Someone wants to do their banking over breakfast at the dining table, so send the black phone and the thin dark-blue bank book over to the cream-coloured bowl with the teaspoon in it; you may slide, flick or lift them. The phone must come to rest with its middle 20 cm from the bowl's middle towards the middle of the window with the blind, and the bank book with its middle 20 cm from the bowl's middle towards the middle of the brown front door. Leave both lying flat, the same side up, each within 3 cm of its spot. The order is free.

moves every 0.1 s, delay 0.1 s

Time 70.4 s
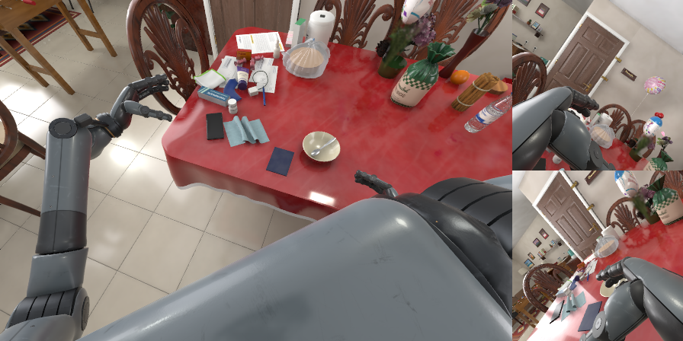C561 R577644312410525535536499593096t517487622i529606624m506607625r482607621e624551272 L442601361595518525521521405096t517513622i529394624m506393625r482393621e417609238 E475561

hold
E491493
E469475
E436449
E403422
E376401
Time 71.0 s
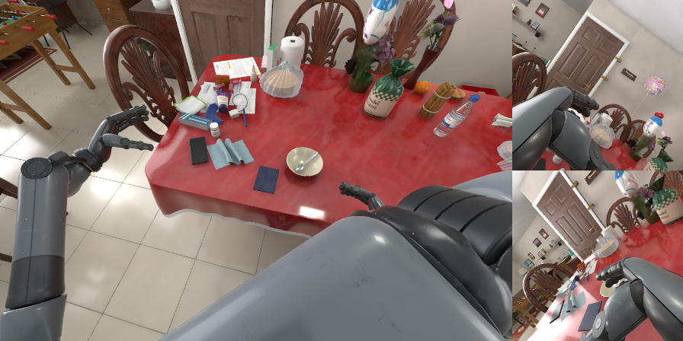C553 R564646321405525521521499598096t517487622i529606624m506607625r482607621e617553288 L423603348590518540536521409096t517513622i529394624m506393625r482393621e417612223 E466553

E361389
E359387
E369396
E393415
E427442
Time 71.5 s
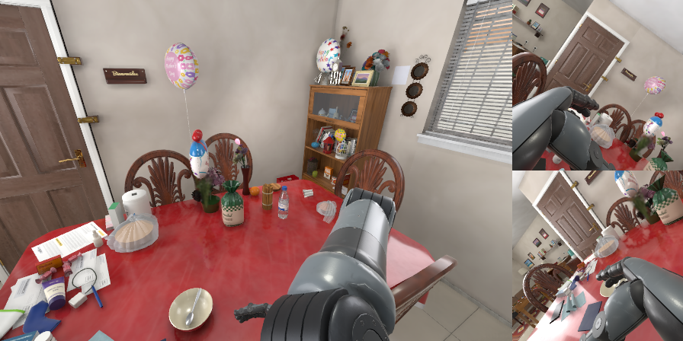C521 R491658334415525454452499588096t517487622i529606624m506607625r482607621e552566344 L367615262542518589587521455096t517513622i529394624m506393625r482393621e444624164 E425521

hold
hold
hold
hold
hold
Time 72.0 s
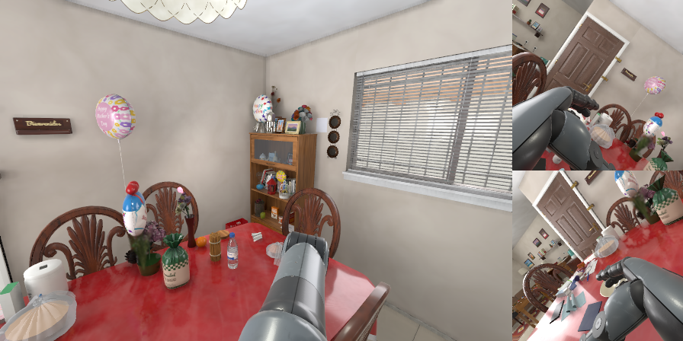C512 R471662330425525438436499577096t517487622i529606624m506607625r482607621e529569351 L362619236524518595594521472096t517513622i529394624m506393625r482393621e457628154 E414512

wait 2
E508505
E531519
E564540
E597561
E621577
E629582
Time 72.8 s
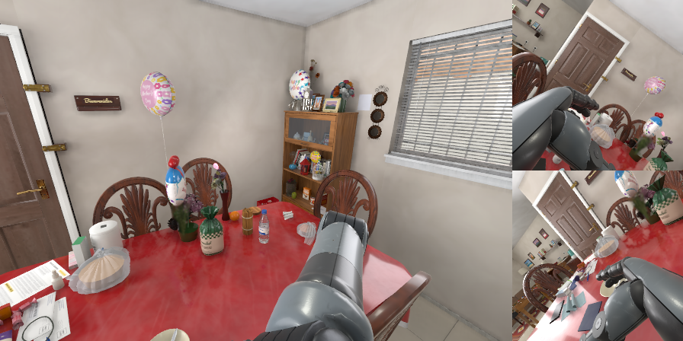C520 R493659334414525455454499589096t517487622i529606624m506607625r482607621e554566343 L367616265544518588586521453096t517513622i529394624m506393625r482393621e443624165 E426520

E620576
E595559
E558536
hold
hold
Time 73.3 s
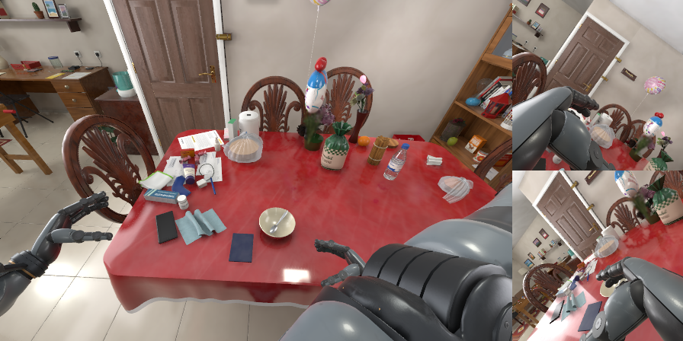C541 R554650324404525510510499599096t517487622i529606624m506607625r482607621e610558298 L411607335585518550546521414096t517513622i529394624m506393625r482393621e419616210 E460541

hold
hold
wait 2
Rt513498499i501508496m500509498r500495500
Rt516498500i501506498m500514496r501487503
Rt516498499i501506497m500514495r501486503
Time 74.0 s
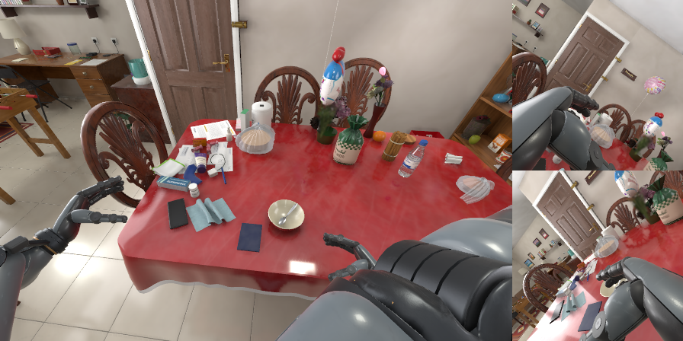C542 R557650323404525513514499599096t519487622i529607623m506609624r482606621e612557294 L415607339587518547543521412096t517513622i529394624m506393625r482393621e418616214 E462542

Ri501506497m500514494r501486502
Ri501508496m500514494r501486501
Ri501510495m500512494r501486500
Ri501508495m500509495r501486499
Ri501505496m500507496r501486498
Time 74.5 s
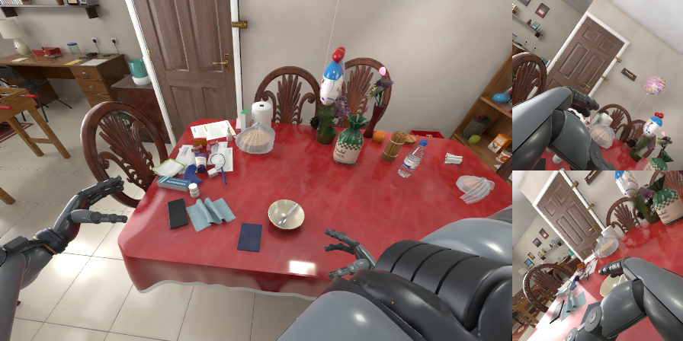C542 R557650323404525513514499599096t535485621i530619617m506632616r484583624e612557294 L415607339587518547543521412096t517513622i529394624m506393625r482393621e418616214 E462542

Ri501505496m500505497r501486498
Rm500504498r501487497
Rm500504498r501487496
Ri501506496r501487495
R498500500m500503498r501488495 L499499499
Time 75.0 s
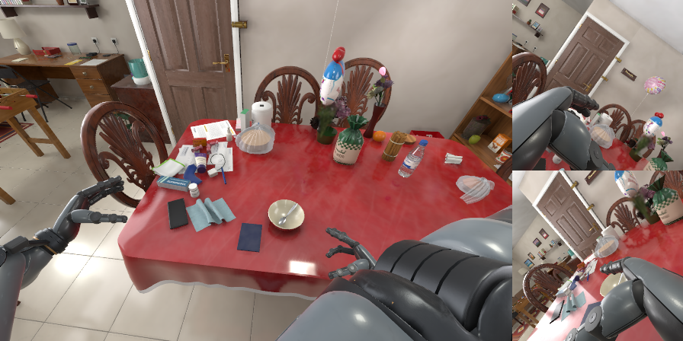C542 R557650323404525513514499599096t535485621i531622615m506641611r486562620e612557294 L415607339587518547543521412096t517513622i529394624m506393625r482393621e418616214 E462542

R489498503499500499500i501505496m500503498r501488494 L492497493
R477496508499500498500i501505496m500503498r501489493 L483495486
R463493512499500497500i501505496m500503499r501489493 L473492479
R454492515498500496500m500503499r501490492 L466490474
R449491516497500496500i501505496m500502499r501490492 L462488470
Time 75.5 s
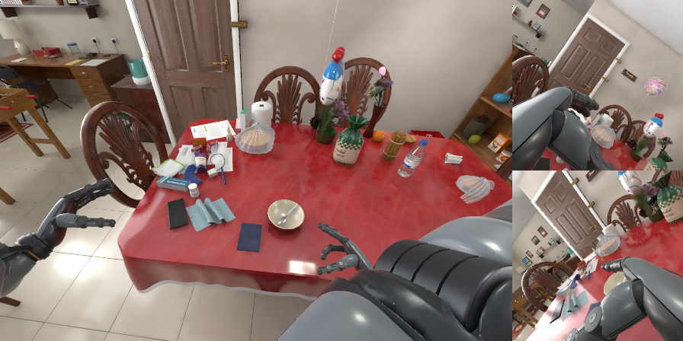C542 R548649326405527513514500599096t535485621i532628611m506646608r488543611e611556296 L408605334586518547543521412096t517513622i529394623m506393625r482393621e416615210 E462542

R449491517498500496500m500501499r501491491 L462488469
R449491517498500496500r501491491 L463488471
R449491517497501495500r501492490 L466489473
R448490517497501495500r500493490 L473491478
R449491517498500496500r500494491 L481494485
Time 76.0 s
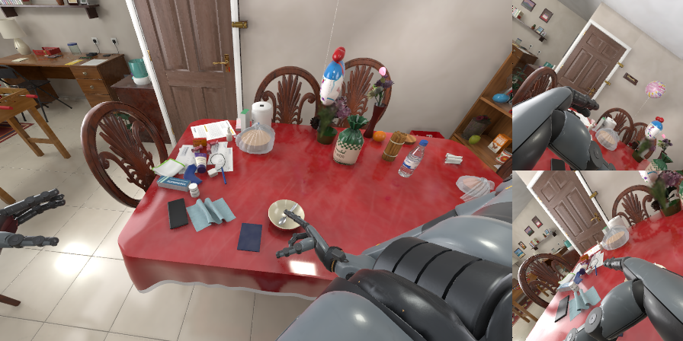C542 R521644335407535512514504599096t535485621i532633607m506648607r489529597e609558300 L388599318586518547543521412096t517513622i529394623m506393625r482393621e410611204 E462542

R449491518498500496500r500497492 L490497493
R449491518498501495500r500499494
R450491518498501495500r500500495e485535510 L501499500
R449491517497500496500r500500496e477526525
R454493515498500496500r500500496e472516533
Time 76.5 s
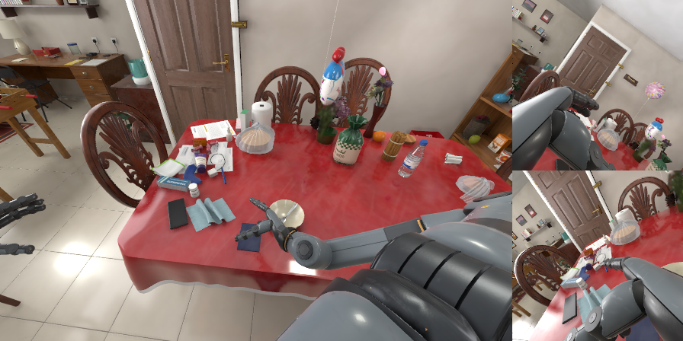C542 R492640344410543511515507599096t535485621i532633607m506648607r489524585e605576301 L383597314586518547543521412096t517513622i529394623m506393625r482393621e408610203 E462542

R458494513498500496500r500501496e468503540
R461494513498501496500r500501496e463491546
R462494514498501496500r500501496e459485546
R461493514498500496500r500501496e456483542
R458491515498500496500r500501496e453479539
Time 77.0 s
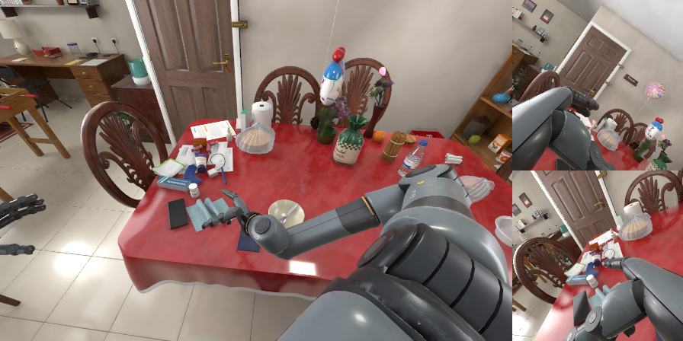C542 R470637351413549509516510598096t535485621i532633607m506648607r489525578e587577322 L383597314586518547543521412096t517513622i529394623m506393625r482393621e408610202 E462542

R454490516498500496500r500501496e447479535
R450490516498500496500r500502496e444479530
R448490517498500495500r500502497e442477525
R447490517498500495500r500502497e442476519
R447489517498500495500r500502497e441476513
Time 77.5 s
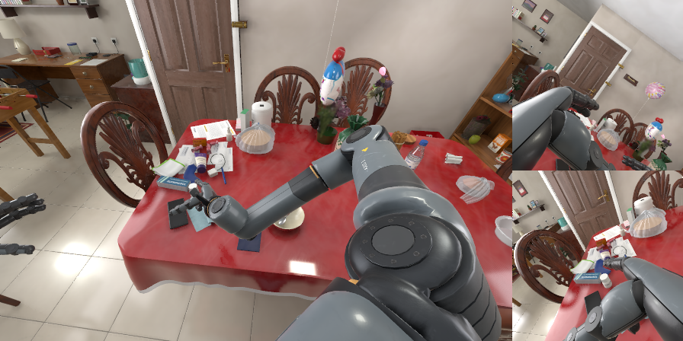C542 R445633360417555507517513598096t535485621i532633607m506648607r488527572e559566340 L383597314586518547543521412096t517513622i529394623m506393625r482393621e408610202 E462542

R448490517498501496500r500502497e442477507 L500500500
R448491517498501496500r500502497e443477501
R449492516498500496500r500502497e444478496
R451493515498500496500r500502497e443479491 Le499502500
R459495513r500502497e451481488
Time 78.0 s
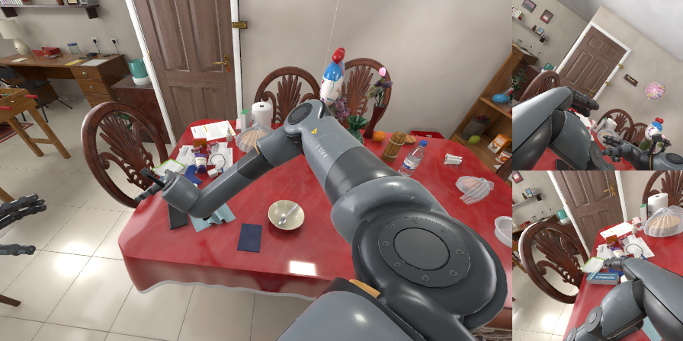C542 R417629369421561505518515597096t535485621i532633607m506648607r488530567e528554342 L383597314586518547543521412096t517513622i529394623m506393625r482393621e408610202 E462542

R469495509r500502497e463487488
R484498505r500503497e479494492
R495499502e492498497 Le499499499
Rr500503498e499500500
Rr500503498 Le500498500
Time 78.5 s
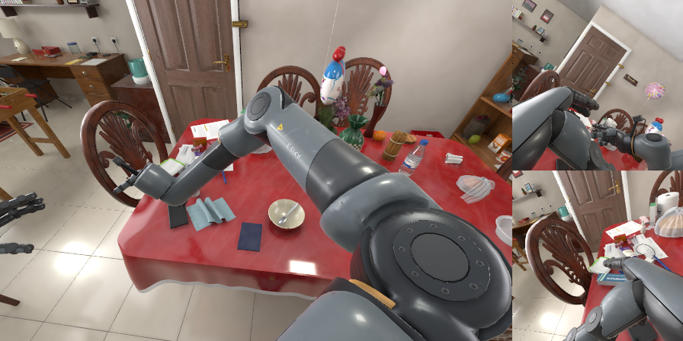C542 R403626374422563505519516597096t535485621i532633607m506648607r487534562e512548338 L383596314587518547543521412096t517513622i529394623m506393625r482393621e408610202 E462542

R500501499r500503498
Rr500502498
hold
hold
hold
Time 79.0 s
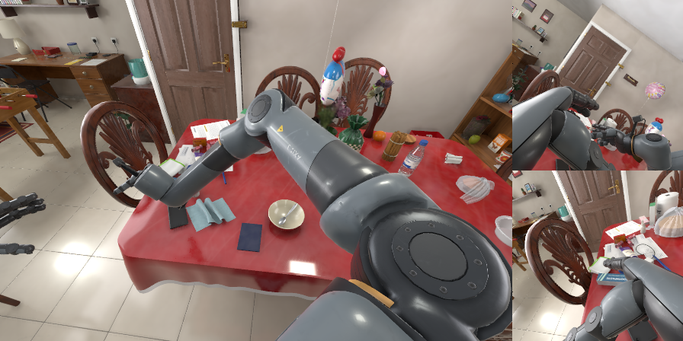C542 R403627374422563505519516597096t535485621i532633607m506648607r487538560e512549338 L383597314587518547543521412096t517513622i529394623m506393625r482393621e408610202 E462542

R501503500 L501502500
R500508500e499506499 L500507500e500507500
R500513500e499511499 L500514500e499514500
R500518500e500517500 L499518500e499519500
R499521500e500521500 L500521500e500521500
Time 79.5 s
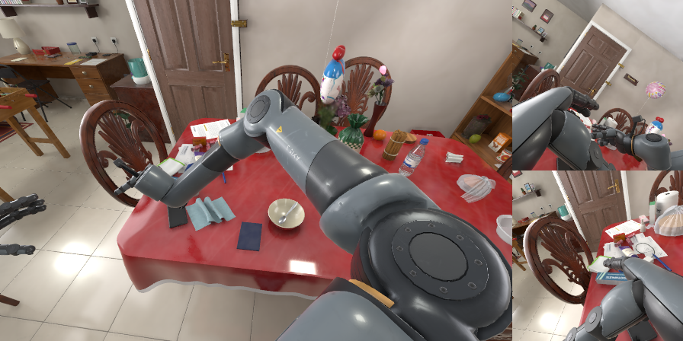C542 R403628374422563505519516597096t535485621i532633607m506648607r487538559e511549338 L383597314587518547543521412096t517513622i529394623m506393625r482393621e408610202 E462542

R500525500e499525500 L500525500e501522500
R500526500e499525500 L501526500e502522501
R500522500e500521500 L500522500e501521500
R500520499e500520500 L500521500e500521500
R501521500e500521500 L500522499e500521500
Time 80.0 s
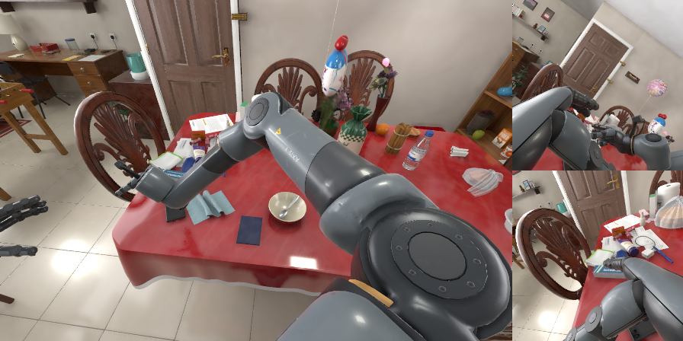C542 R403629374422563505519516597096t535485621i532633607m506648607r487538559e511550337 L383599314587518547543521412096t517513622i529394623m506393625r482393621e408610202 E462542

R500520500e500521500 L500520500e500520500
R500518500e500519500 L500518500e499519500
R500520500e500520500 L500520500e500520500
R500520500e500520500 L500520500e500520500
R500519499e501520500 L500519500e500520500
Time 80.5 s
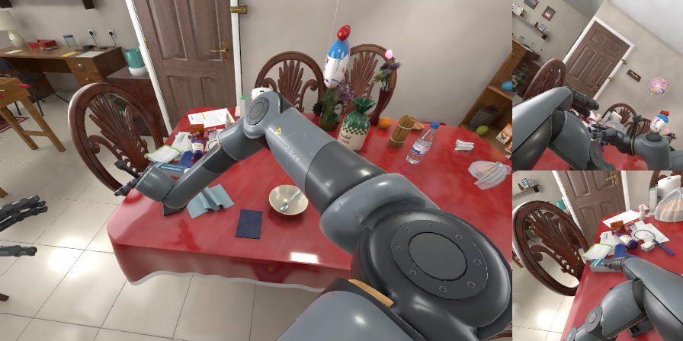C542 R403629374422563505519516597096t535485621i532633607m506648607r487538559e511550337 L383599314587518547543521412096t517513622i529394623m506393625r482393621e408610202 E462542

R500520500e501520500 L501519500e500520500
R501520500e500520500 L501520500e500521500
R501521500e500520500 L500521500e500521500
R500520500e500521500 L500521500e500521500
R500520500e500521500 L500520500e500521500
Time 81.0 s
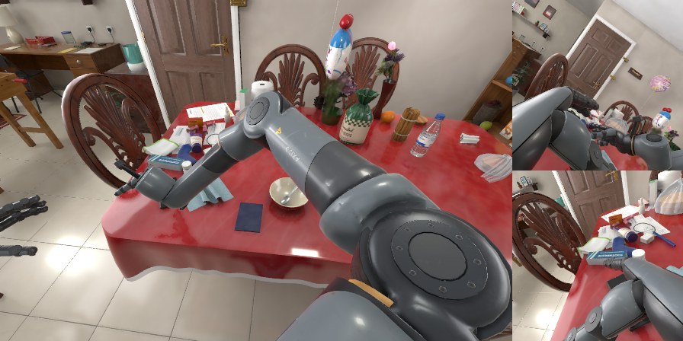C542 R403629374422563505519516597096t535485621i532633607m506648607r487538559e511550338 L383599314587518547543521412096t517513622i529394623m506393625r482393621e408610202 E462542

R500521500e500521500 L500521500e500521500
R500521500e500521500 L500520499e500521500
R500520499e500520500 L500519500e500520500
R500520500e500521500 L500520500e500521500
R500520500e500520500 L500520500e500521500
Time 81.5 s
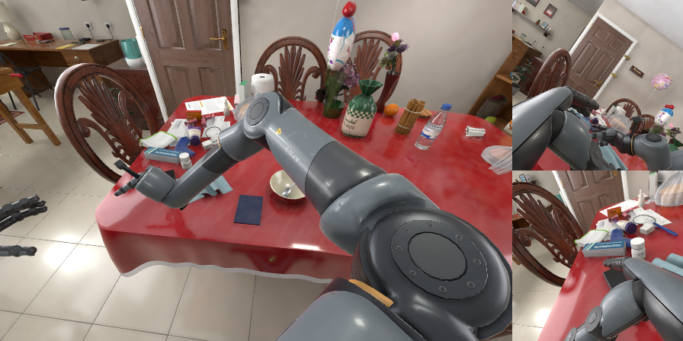C542 R403629373422563505519516597096t535485621i532633607m506648607r487538559e511550338 L383599314587518547543521412096t517513622i529394623m506393625r482393621e408610202 E462542

R500518500e501519500 L500518500e499521499
R500513500e502515501 L501513500e498518499
R500507500e501509500 L501508500e499511499
Re500503500 Le500504500
hold
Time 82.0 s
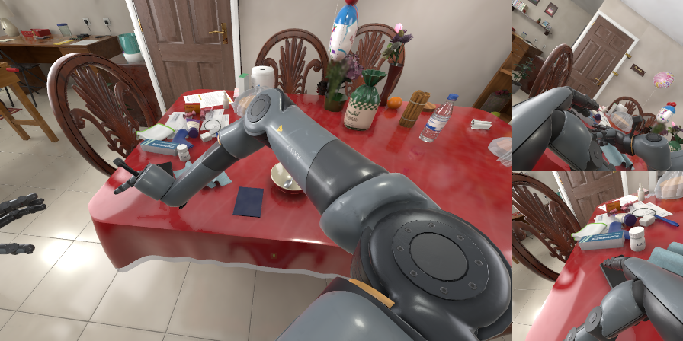C542 R403627373422563505519516597096t535485621i532633607m506648607r487538559e512549338 L383597314587518547543521412096t517513622i529394623m506393625r482393621e408610202 E462542

R501501500
hold
hold
R500501500
R500503499
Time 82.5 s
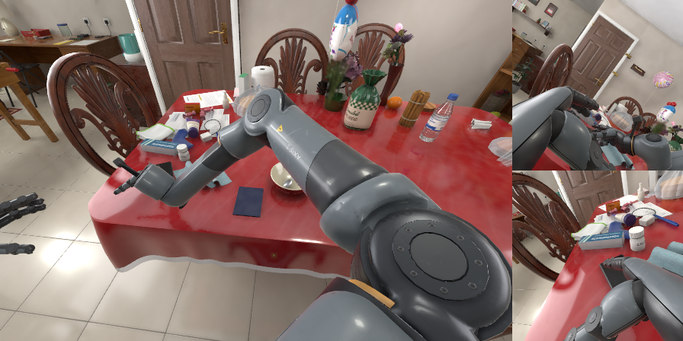C542 R403627374422563505519516597096t535485621i532633607m506648607r487538559e512549338 L383597314587518547543521412096t517513622i529394623m506393625r482393621e408610202 E462542

R499505499499500499500e496497498
R499505499e494495497
R499505499e494496497
R500506499
R500505499
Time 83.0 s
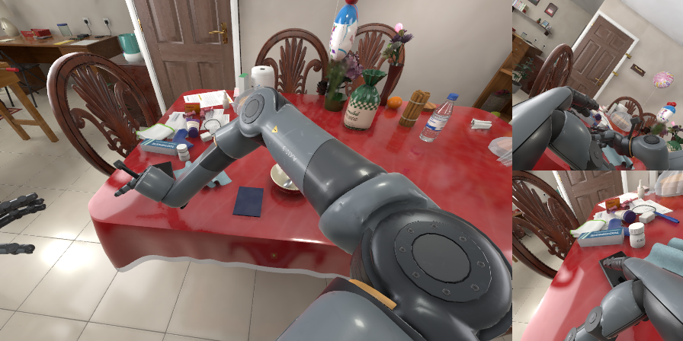C542 R403630373423563504519516597096t535485621i532633607m506648607r487538559e509548337 L383597314587518547543521412096t517513622i529394623m506393625r482393621e408610202 E462542

R500506499
R500505500
R500505500
R501506500
R501506500
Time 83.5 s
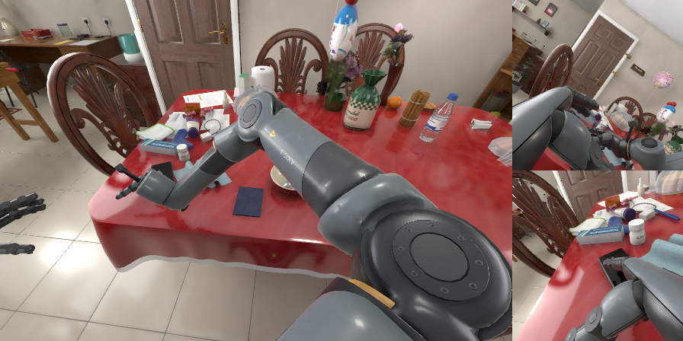C542 R403633373423564504519516597096t535485621i532633607m506648607r487538559e509550336 L383597314587518547543521412096t517513622i529394623m506393625r482393621e408610202 E462542

R500505500
R500505500
R500499500
Rm500499501
Rm500498501
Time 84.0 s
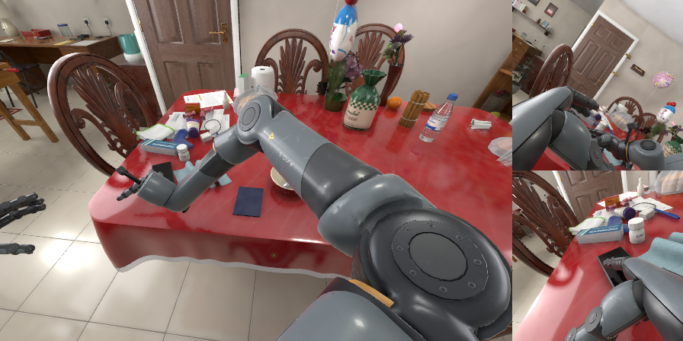C542 R403633373423564505519516597096t535485621i532633607m506648606r487538559e508551336 L383597314587518547543521412096t517513622i529394623m506393625r482393621e408610202 E462542

Rm500499500
hold
hold
R500502500m500501500
R500506500
R500508500m500499502
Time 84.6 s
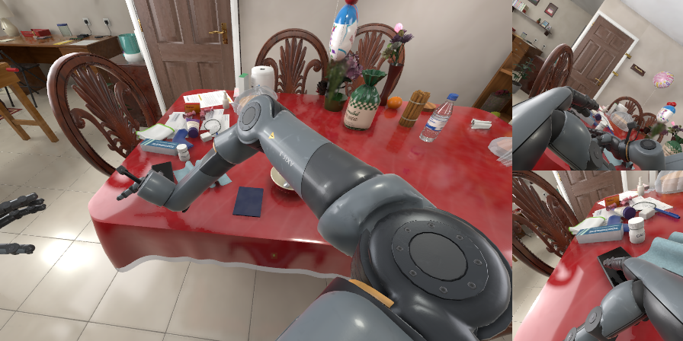C542 R403634373423563505519516597096t535485621i532633607m506648606r487538559e508551336 L383597314587518547543521412096t517513622i529394623m506393625r482393621e408610202 E462542

R501507500
R502505499m500497503
R503505496m500496504
R506505491m500495504
R509505485m500495505
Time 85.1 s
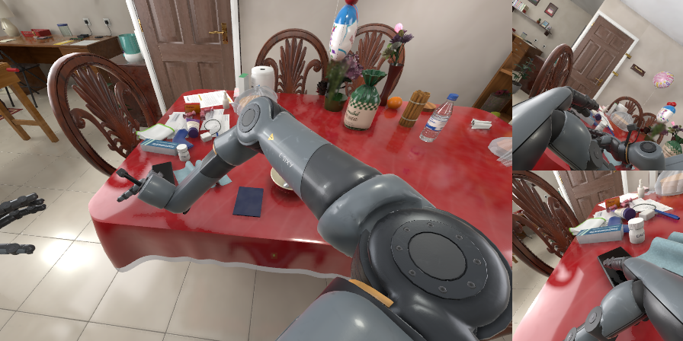C542 R403634372423564506519514597096t535485621i532633607m506649606r487538559e508552336 L383597314587518547543521412096t517513622i529394623m506393625r482393621e408610202 E462542

R511505480m500494505
R511505478497500500500m500493506
R511505478m500494504
R511505478m500494505
R511505478496500500500m500496504
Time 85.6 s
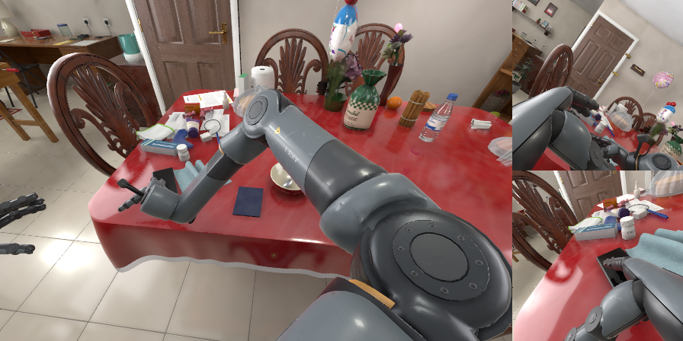C542 R409634363423564506518513597096t535485621i532633607m506647607r487538559e511549338 L383597314587518547543521412096t517513622i529394623m506393625r482393621e408610202 E462542

R511506477
R512506478496500499500m500497504
R512505478
R511505479m500495505
R509505482497500500500
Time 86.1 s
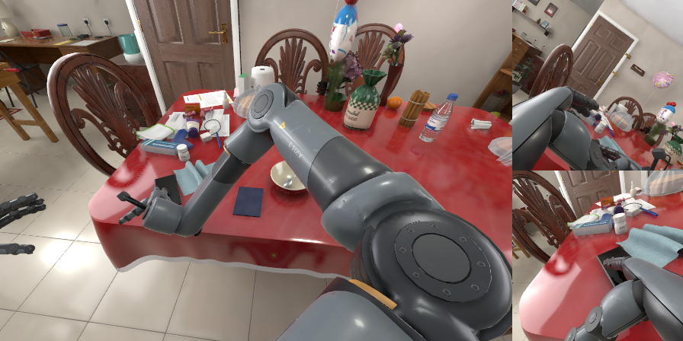C542 R414635352424565505518514597096t535485621i532633607m506649606r487538559e513546339 L383597314587518547543521412096t517513622i529394623m506393625r482393621e408610202 E462542

R507505488m500496503
R504505493m500498501
hold
Rm500496503
Rm500494505
R502498500m500492507
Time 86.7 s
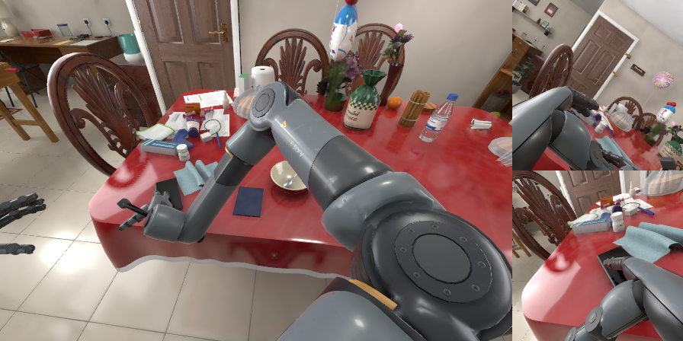C542 R416635348424565504517513598096t535485621i532633607m506650604r487538559e514546339 L383597314587518547543521412096t517513622i529394623m506393625r482393621e408610202 E462542

R503486503m500492508
R502479505497503500500m500494506
R502482507499509498500m500501500
R503491509501515496500m500504496
R503497510502517495500m500505496
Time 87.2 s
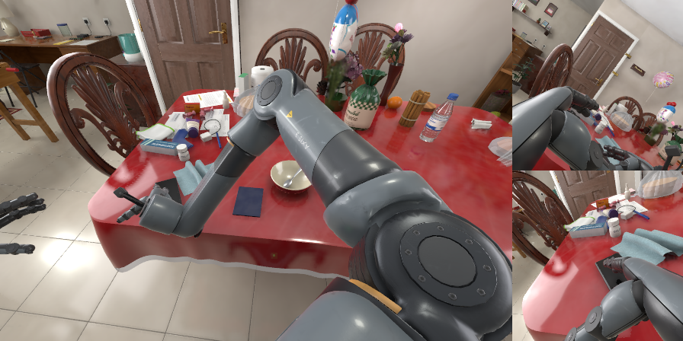C542 R417628350425566508523515596096t535485621i532633607m506642611r487538559e515541338 L383597314587518547543521412096t517513622i529394623m506393625r482393621e408610202 E462542

R504500511502518495500
R505502513502518495500m500502498
R505503513502518495500
R504503513502517495500
R504503513502517495500
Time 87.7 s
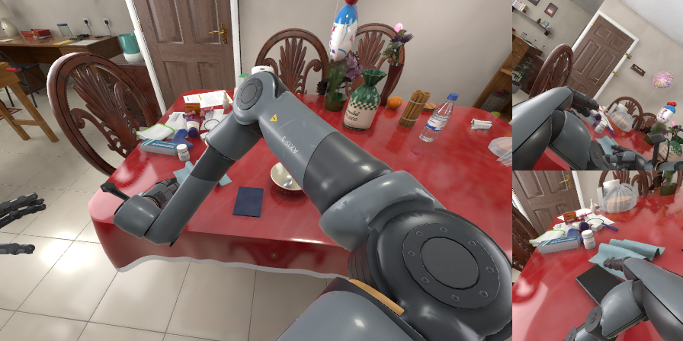C542 R420628357438571532554509584096t535485621i532633607m506648607r487538559e506541335 L383597314586518547543521412096t517513622i529394623m506393625r482393621e408610202 E462542

R504503513502517496500
R504503514502518496500
R504503514502517495500
R503503513502517495500
R503503513502517495500
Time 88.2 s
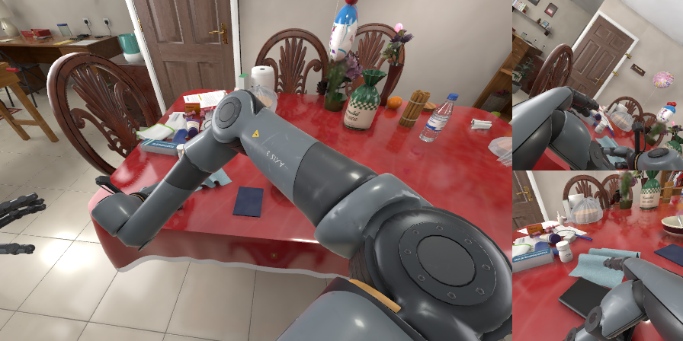C542 R423630365457574552578501563096t535485621i532633607m506648606r487538559e498547330 L383597314586518547543521412096t517513622i529394623m506393625r482393621e408610202 E462542

R503502512502514496500
R502502509502510497500
R502501505501507499500
R501500502
hold
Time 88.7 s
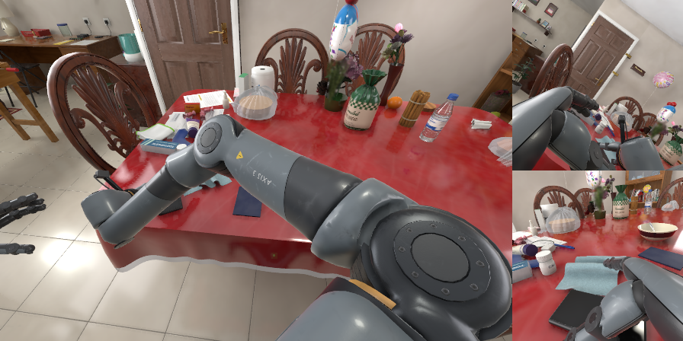C542 R425631371475575562590494543096t535485621i532633607m506648606r487538559e491555324 L383597314586518547543521412096t517513622i529394623m506393625r482393621e408610202 E462542

hold
Rt496501501i499496504m500494505
Rt484502501i499491507m500488510
Ri499492506m500487510
Ri499493505m500487509
Ri499493505m500486508
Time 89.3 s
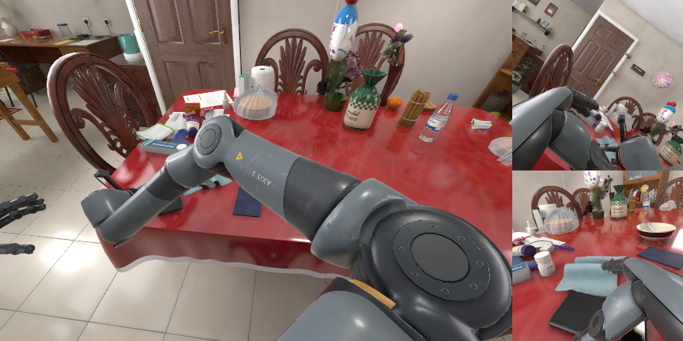C542 R425631371475575562590494543096t523487622i531626613m506638615r487538559e491555324 L383597314587518547543521412096t517513622i529394623m506393625r482393621e408610202 E462542

Rm500486507
Ri499492505m500489505
Ri499490505m500492503
Ri499490505m500494501
Ri499492504m500495501
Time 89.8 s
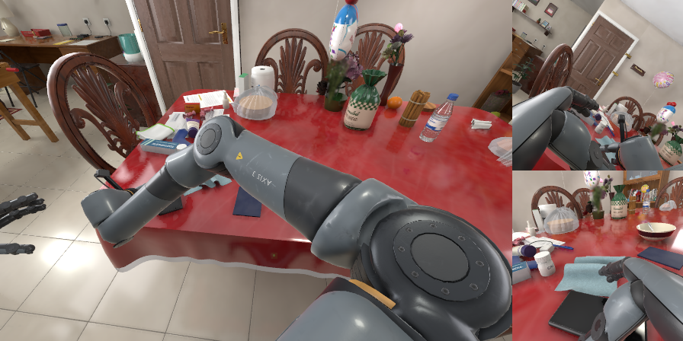C542 R425631371475575562590494543096t519487622i530614620m506619624r487538559e491555324 L383597314587518547543521412096t517513622i529394623m506393625r482393621e408610202 E462542

Rm500496500
Rm500496500
R500500500500500499500m500496500
R501502500500499499500m500496500
R501505501501497498500m500496500
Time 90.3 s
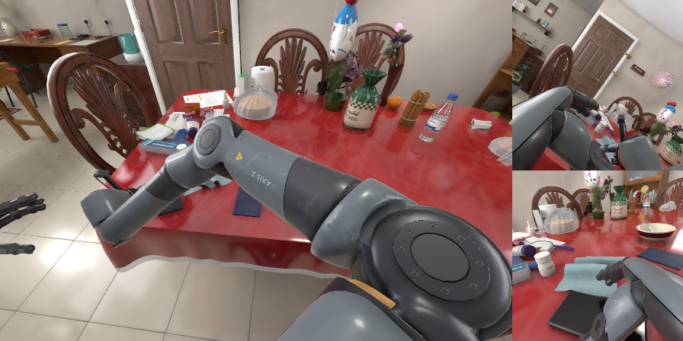C542 R425631371476575562590494543096t519487622i529606623m506611625r487538559e490555324 L383597314587518547543521412096t517513622i529394623m506393625r482393621e408610202 E462542

R501505502501497498500
R501505501501497498500
R501505501501497498500
R501506500501497498500
R500505500
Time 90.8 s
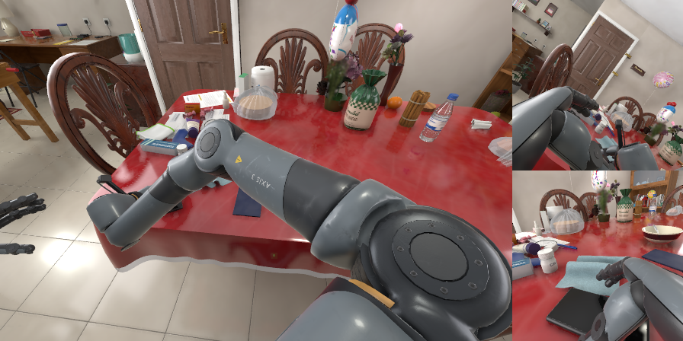C542 R425634372475575562587490548096t519487622i529606623m506608625r487538559e491556324 L383597314587518547543521412096t517513622i529394623m506393625r482393621e408610202 E462542

R500505500
R500505501
R500505501
R501506500
R501506499
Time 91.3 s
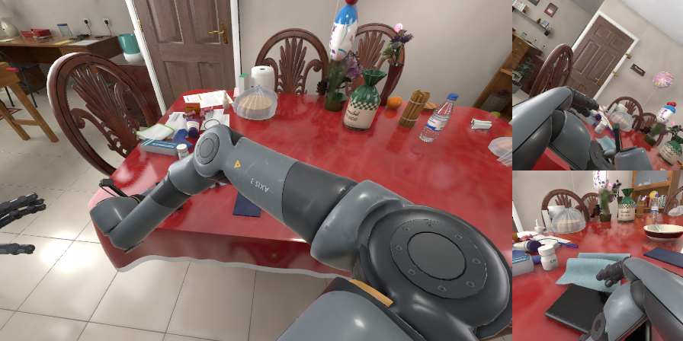C542 R425637372475575562587489549096t519487622i529606623m506608625r487538559e490558323 L383597314587518547543521412096t517513622i529394623m506393625r482393621e408610202 E462542

R500505499
R500500500
Rt498500500
Rt496501500
Rt498500499
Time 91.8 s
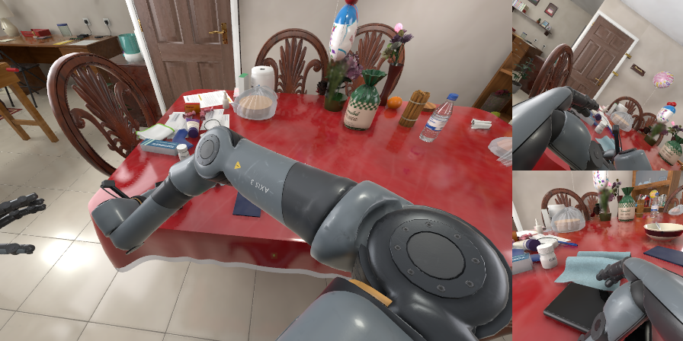C542 R425638372475575562587489549096t520487622i529606623m506608625r487538559e490559323 L383597314587518547543521412096t517513622i529394623m506393625r482393621e408610202 E462542

Rt498501500
Rt499505501
R500500500
R500499500
Rt499505502
R500499500t500504502
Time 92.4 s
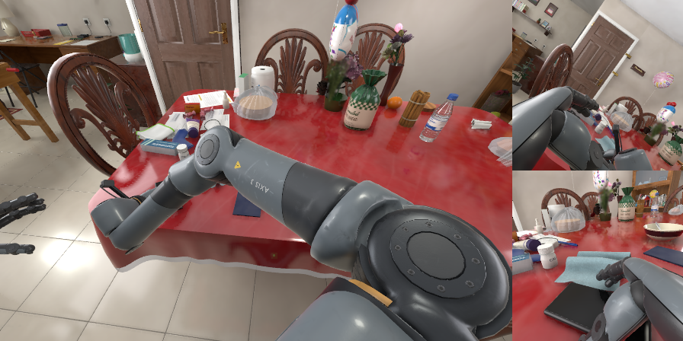C542 R425638372475575562587489549096t519491623i529606623m506608625r487538559e490559323 L383597314587518547543521412096t517513622i529394623m506393625r482393621e408610202 E462542

Rt501504501
Rt501497499
Rt501494498
Rt500507500m500493500
Rt499517501m500485502
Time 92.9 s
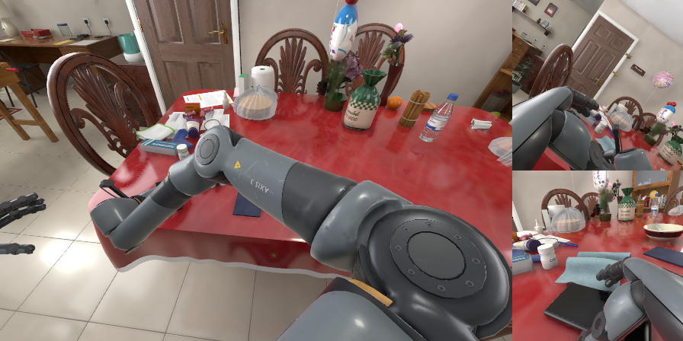C542 R425637372475575562587489549096t520491623i529606623m506608625r487538559e490559323 L383597314587518547543521412096t517513622i529394623m506393625r482393621e408610202 E462542

Rt499518501m500485501
Rt500512500m500486501
Rt500508499m500486499
Rt500511499m500486499
Rt500514499
Rt500519499
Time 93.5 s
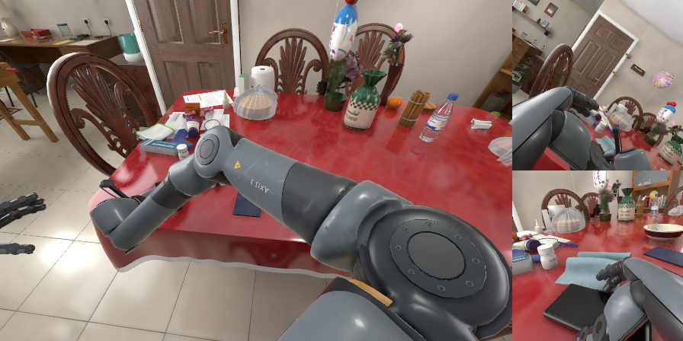C542 R425638372475575562587489549078t519505623i529606623m506594626r487538559e490559323 L383597314587518547543521412096t517513622i529394623m506393625r482393621e408610202 E462542

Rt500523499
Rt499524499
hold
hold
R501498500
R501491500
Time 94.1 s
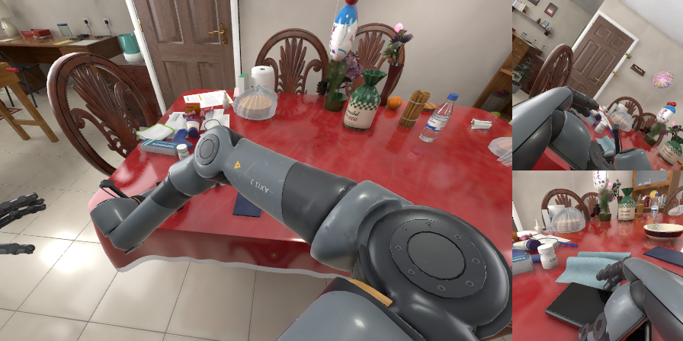C542 R425637372475575562587489549076t518510624i529606623m506598626r487538559e490559323 L383597314587518547543521412096t517513622i529394623m506393625r482393621e408610202 E462542

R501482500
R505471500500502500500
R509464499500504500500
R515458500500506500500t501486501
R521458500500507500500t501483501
